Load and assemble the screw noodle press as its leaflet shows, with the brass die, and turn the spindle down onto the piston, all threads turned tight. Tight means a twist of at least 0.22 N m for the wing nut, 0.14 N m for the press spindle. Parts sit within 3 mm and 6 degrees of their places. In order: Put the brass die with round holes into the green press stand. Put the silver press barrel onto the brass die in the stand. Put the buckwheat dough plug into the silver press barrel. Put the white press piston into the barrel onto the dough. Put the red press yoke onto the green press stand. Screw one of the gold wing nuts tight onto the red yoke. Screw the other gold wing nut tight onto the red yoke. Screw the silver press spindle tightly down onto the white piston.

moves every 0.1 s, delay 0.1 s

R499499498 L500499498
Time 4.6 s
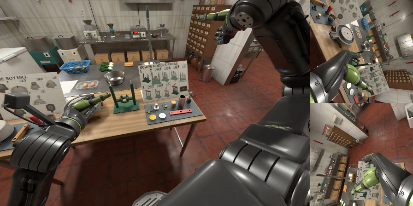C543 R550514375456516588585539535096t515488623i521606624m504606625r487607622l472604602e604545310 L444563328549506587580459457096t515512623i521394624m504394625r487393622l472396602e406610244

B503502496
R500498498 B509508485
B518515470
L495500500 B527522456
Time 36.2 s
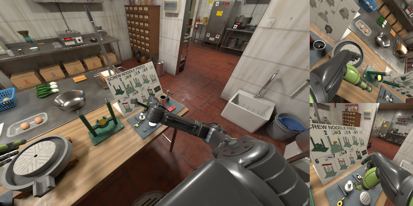C543 R487615371459580544541473587046t516505625i515588626m506543574r490540566l479539560e568610314 L384584291542547578585449485096t515512623i521394624m504394625r487393622l472396602e382595189

R529500518503515512500e513502490
R529501518502515511500
R529500517502515512500
R529500517503515512500
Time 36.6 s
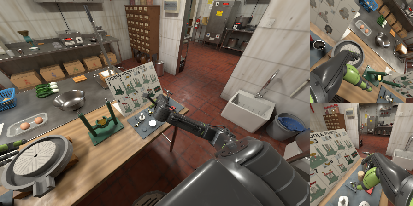C543 R499615380457571556563479575046t516505625i515588626m506543574r490540566l479539560e573611309 L384585291542547578585449485096t515512623i521394624m504394625r487393622l472396602e382595189

R528501518503515512500e505503493
R527502518503515512500e503503494
R526505519502514511500e500504494
R522511520502513510500e496506494
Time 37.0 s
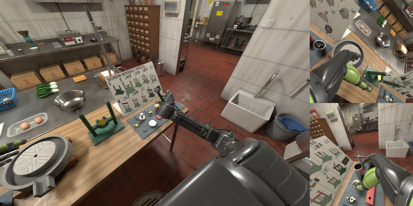C543 R511615388458560568581490558046t516505625i515588626m506543574r490540566l479539560e575613306 L384585291542547578585449485096t515512623i521394624m504394625r487393622l472396602e382595189

R518516519502512509500e494507495
R513515515501509507500
R508510510501505504500
R504504504
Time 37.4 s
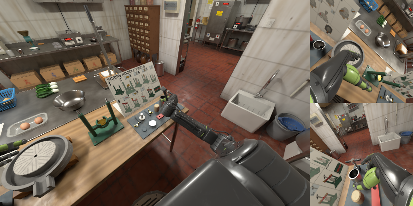C543 R518621396462554575589499545046t516505625i515588626m506543574r490540566l479539560e572615304 L384585291542547578585449485096t515512623i521394624m504394625r487393622l472396602e382595189

hold
hold
hold
R499503503
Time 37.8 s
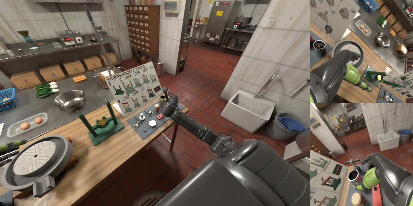C543 R519622397463554576590499545046t516505625i515588626m506543574r490540566l479539560e572615304 L384585291542547578585449485096t515512623i521394624m504394625r487393622l472396602e382595189

R497507507500500501500
R495512511
R493515513
R493515513
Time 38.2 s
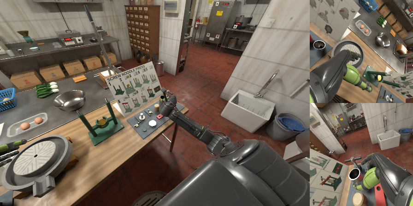C543 R516627402462553576590500545046t516505625i515588626m506543574r490540566l479539560e568616305 L384585291542547578585449485096t515512623i521394624m504394625r487393622l472396602e382595189

R494515512
R496511510
R497508506
R499503503
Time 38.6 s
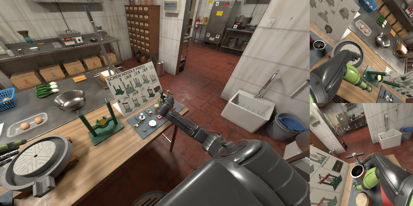C543 R514633406462553576590500545046t516505625i515588626m506543574r490540566l479539560e565617306 L384585291542547578585449485096t515512623i521394624m504394625r487393622l472396602e382595189

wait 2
R501499499
Rt500504500i500496500
hold
R501499499500500501500i500496500
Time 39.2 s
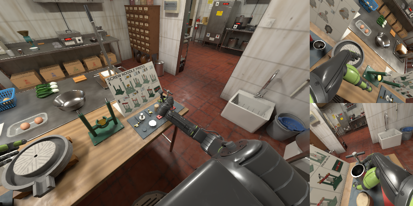C543 R514633407462553576590500545042t516508625i515585626m506543574r490540566l479539560e564617307 L384585291542547578585449485096t515512623i521394624m504394625r487393622l472396602e382595189

Rt500503500i500496500
Rt500503500i500496500
Rt499503500i499495500
Rt499503500i499495500
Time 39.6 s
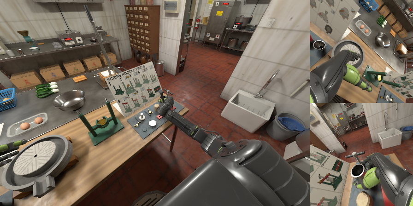C543 R514633407462553576589501545036t515511625i515581626m506543574r490540566l479539560e564617306 L384585291542547578585449485096t515512623i521394624m504394625r487393622l472396602e382595189

Rt500503500i500495500
Rt500503500i500495500
Rt500504500i500494500
Rt500504500i500494500
Rt500504499i501494499
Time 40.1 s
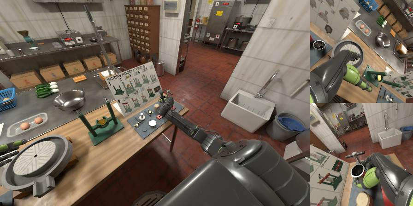C543 R514633407462553576590501545030t515514625i515575626m506543574r490540566l479539560e564617306 L384585291542547578585449485096t515512623i521394624m504394625r487393622l472396602e382595189

Rt501514498i502485497m500500498r500500498l500500498
Rt502524495i503476493m500500497r500500497
Rt502527495i503475493m500500497l501500497
Rt502528494i503474492m500500497r500500497
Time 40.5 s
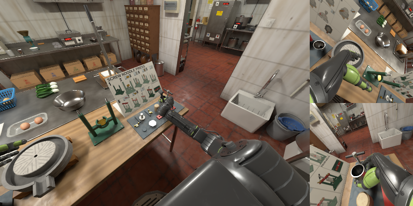C543 R514633407462553576590501545028t515515624i515573625m506543571r490540563l479539557e564617306 L384585291542547578585449485096t515512623i521394624m504394625r487393622l472396602e382595189

Rm500500497r500500497l501501497
Rm500500497
R500498499m500500497r500500497l500500498
R500494499m500500497r500500497l500500498
R500487499e503496505
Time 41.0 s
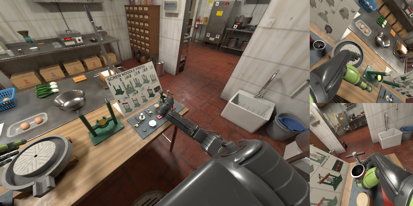C543 R514633407462553576589501545028t514515624i514573625m506543568r490540560l479540555e564617306 L384585291542547578585449485096t515512623i521394624m504394625r487393622l472396602e382595189

R501473500m500500497r500501497l500500498e504493508
R500462498e502492510
R494459493501499500500m500501498l500501498e499493509
R487463487501497500500e496495508
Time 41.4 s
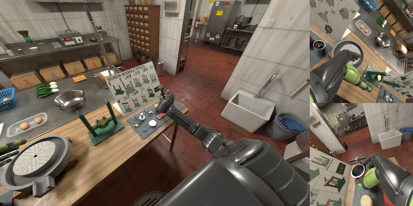C543 R514624406462553576590501544028t514515624i514573625m506543565r491541557l479540553e565615309 L384584291542547578585449485096t515512623i521394624m504394625r487393622l472396602e382595189

R477474478500495500500m500501499r499501499e493500503
R468485470500494500500e489505499
R463491465500493500500e486507497
R461493464500492500500m500501499r500502499l500501500e484508496
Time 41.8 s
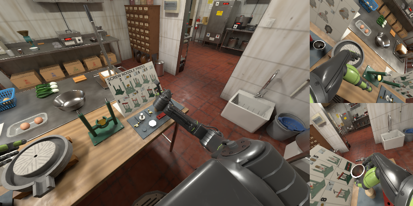C543 R504613398457553573587501550029t514515624i514573625m506544563r490542556l478541551e562615310 L384585291542547578585449485096t515512623i521394624m504394625r487393622l472396602e382595189

R462493464500492500500e482508496
R462493464500492500500e480508496
R462493465500492500500e478507496
R461493465500492500500e476506496
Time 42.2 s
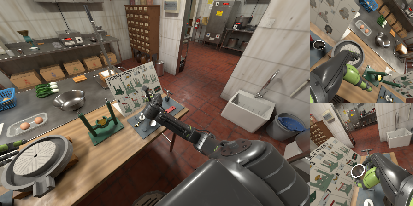C543 R485610380448553567579500561029t514515624i514573625m506545563r490543555l478542551e552619308 L384585291542547578585449485096t515512623i521394624m504394625r487393622l472396602e382595189

R461493464500492500500e475506496
R462493464500492500500e474505495
R462493465500492500500e472505495
R462493465500492500500e471504494
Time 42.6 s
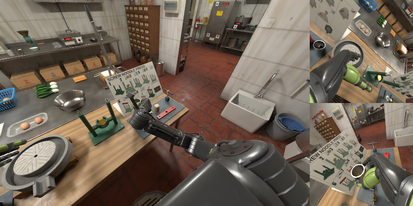C543 R470608367442554561573500569029t514515624i514573625m506545562r490543555l478542551e544621307 L384585291542547578585449485096t515512623i521394624m504394625r487393622l472396602e383595189

R462493464500492500500e471502493
R463492465500492501500e471501493
R463494465500492500500e470500492
R463494467500493500500e469499491
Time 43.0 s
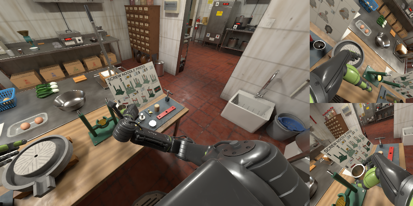C543 R450605349434554553563500578029t514515624i514573625m506545562r490543555l478542551e528622303 L384585291542547578585449485096t515512623i521394624m504394625r487393622l472396602e383595189

R464494475e468496492
R466497486e468493494
R467499501500503500500e468488500
R469501512500507500500e468480509
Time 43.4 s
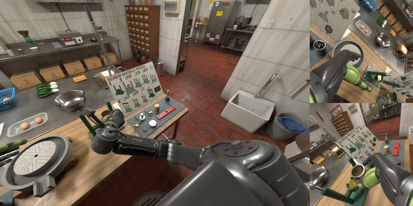C543 R434605341433554551560500580029t514515624i514573625m506545562r490543555l478542551e514619301 L384585291542547578585449485096t515512623i521394624m504394625r487393622l472396602e383595189

R471502517500509500500e470474515
R474501518500509501500e472472515
R481500514500507501500e478478510
R489499508500504500500e485485505
